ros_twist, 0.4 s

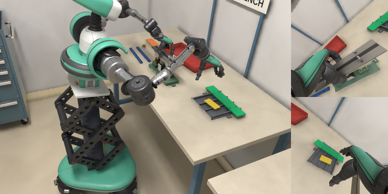R 494 -401 1069, 1 0 -100, 100 0 1, 96, tips 15 -12 123, 21 106 124, 4 106 125, -13 107 122, -28 104 102. L 474 -4 999, 0 0 -100, -100 0 0, 55, tips 15 -9 124, 23 -79 126, 6 -78 126, -10 -41 66, -21 -39 60. Base. Camera -258 -1314 1750, 34 74 -58, 92 -40 2

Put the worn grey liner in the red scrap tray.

right_twist: {linear: {x: 0.000, y: 0.000, z: 0.000}, angular: {x: 0.00, y: 0.00, z: 0.00}}
right_gripper: {position: 0.096}
right_thumb: {thumb_x: 0.000, thumb_y: 0.000, thumb_z: 0.000}
right_index: {index_x: 0.000, index_y: 0.000, index_z: 0.000}
right_middle: {middle_x: 0.000, middle_y: 0.000, middle_z: 0.000}
right_ring: {ring_x: 0.000, ring_y: 0.000, ring_z: 0.000}
right_little: {little_x: 0.000, little_y: 0.000, little_z: 0.000}
left_twist: {linear: {x: 0.000, y: 0.000, z: 0.000}, angular: {x: 0.00, y: 0.00, z: 0.00}}
left_gripper: {position: 0.037}
left_thumb: {thumb_x: 0.002, thumb_y: -0.037, thumb_z: -0.003}
left_index: {index_x: 0.000, index_y: 0.016, index_z: -0.002}
left_middle: {middle_x: 0.000, middle_y: 0.017, middle_z: -0.003}
left_ring: {ring_x: 0.000, ring_y: 0.000, ring_z: -0.007}
left_little: {little_x: 0.000, little_y: 0.000, little_z: -0.007}
cmd_vel: {linear: {x: 0.000, y: 0.000}, angular: {z: 0.000}}
